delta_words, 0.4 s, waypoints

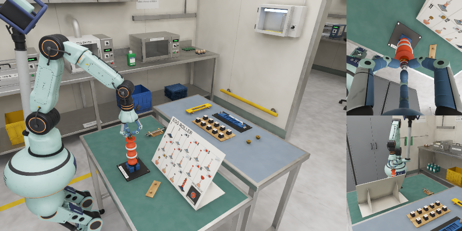R -218 664 1002, 1 100 0, 55 0 -83, 19, tips 0 -18 133, 16 8 132, -15 8 132. Base. Camera 902, 1 48 88, 100 -1 0

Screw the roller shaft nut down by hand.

R right 0 ccw 52t500500500i500500500m500500500
